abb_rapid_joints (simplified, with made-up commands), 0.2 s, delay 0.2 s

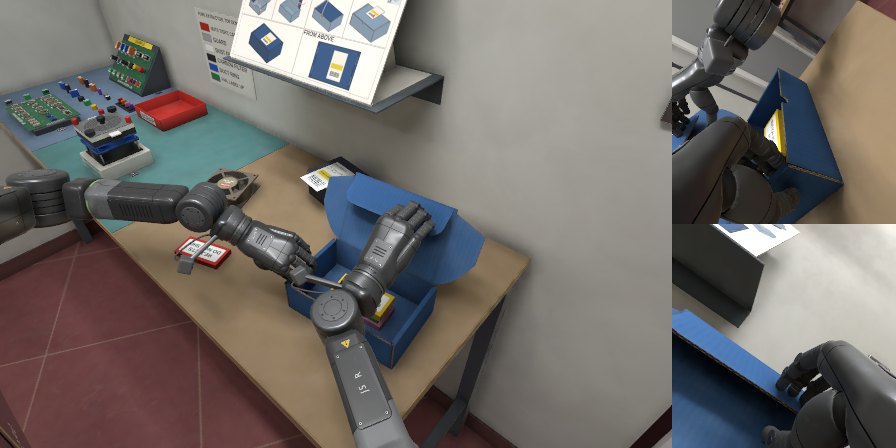R joints 56 34 -69 99 -43 -54 96, 651 -114 165, 89 7 -45, 44 3 90, 38, tips 15 22 124, 21 74 126, 4 76 125, -13 73 122, -27 74 109. L joints 66 41 -75 102 75 -34 -34, 512 32 54, 40 -20 -90, -10 96 -26, 5, tips 15 -37 124, 20 -55 126, 5 -58 125, -13 -62 121, -27 -54 110. Torso joints 252. Base. Camera 167 -395 643, 56 52 -64, 66 -75 -3
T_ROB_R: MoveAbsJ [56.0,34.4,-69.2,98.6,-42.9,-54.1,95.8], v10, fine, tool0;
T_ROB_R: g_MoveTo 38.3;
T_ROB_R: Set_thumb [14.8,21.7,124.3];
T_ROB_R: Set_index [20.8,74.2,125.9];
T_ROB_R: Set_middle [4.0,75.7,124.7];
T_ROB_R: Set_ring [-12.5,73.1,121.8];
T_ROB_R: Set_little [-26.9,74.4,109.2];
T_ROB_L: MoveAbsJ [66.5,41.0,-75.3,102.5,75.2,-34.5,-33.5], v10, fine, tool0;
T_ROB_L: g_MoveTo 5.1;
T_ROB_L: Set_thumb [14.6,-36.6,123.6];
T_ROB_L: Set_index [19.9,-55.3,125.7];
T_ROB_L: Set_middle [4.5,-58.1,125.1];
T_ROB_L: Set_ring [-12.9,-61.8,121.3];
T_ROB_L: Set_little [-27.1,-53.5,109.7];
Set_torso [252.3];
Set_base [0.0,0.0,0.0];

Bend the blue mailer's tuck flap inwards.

T_ROB_R: MoveAbsJ [51.2,41.1,-70.3,114.7,-42.5,-62.7,91.6], v400, fine, tool0;
T_ROB_R: g_MoveTo 32.6;
T_ROB_R: Set_thumb [15.0,21.3,124.6];
T_ROB_R: Set_index [20.8,69.2,124.8];
T_ROB_R: Set_middle [3.9,69.5,125.0];
T_ROB_R: Set_ring [-12.5,72.5,122.0];
T_ROB_R: Set_little [-26.9,74.1,109.2];
T_ROB_L: MoveAbsJ [66.4,41.1,-75.3,102.6,75.0,-34.4,-33.4], v10, fine, tool0;
T_ROB_L: g_MoveTo 0.0;
T_ROB_L: Set_thumb [16.6,-49.0,119.6];
T_ROB_L: Set_index [19.8,-46.2,122.3];
T_ROB_L: Set_middle [4.6,-53.6,123.2];
T_ROB_L: Set_ring [-12.8,-60.8,120.8];
T_ROB_L: Set_little [-27.1,-54.3,109.7];
